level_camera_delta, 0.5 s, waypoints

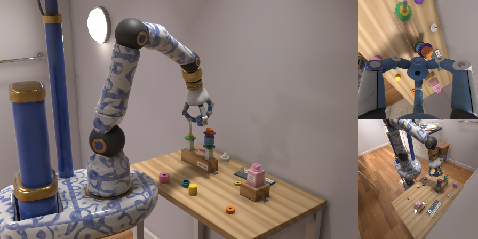R 91 507 1531, 21 96 19, 94 -14 -31, 34, tips 0 -26 132, 21 13 132, -21 12 132. Base. Camera 725, 0 31 95, 100 0 0

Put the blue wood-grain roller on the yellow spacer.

R460483621479500524486t500504498i493496497m507496497
